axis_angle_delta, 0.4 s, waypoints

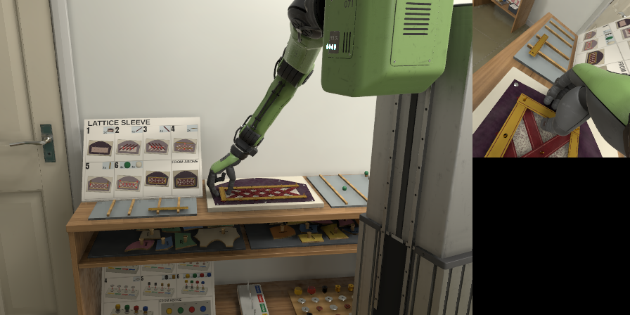R 121 -628 37, -2 -1 -100, 95 -32 -1, 24, tips 15 27 124, 24 65 125, 6 66 125, -10 40 64. Base. Camera 608 652 548, -37 -89 -27, -92 39 0

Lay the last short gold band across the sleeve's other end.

position: 0.0 0.0 0.7; rotation: 0.56 0.28 0.78 1.3; gripper: 2.4; thumb: 0.0 0.0 0.0; index: 0.0 0.1 0.0; middle: 0.0 0.0 0.0; ring: 0.0 0.0 0.2
base: 0.0 0.0 0.0
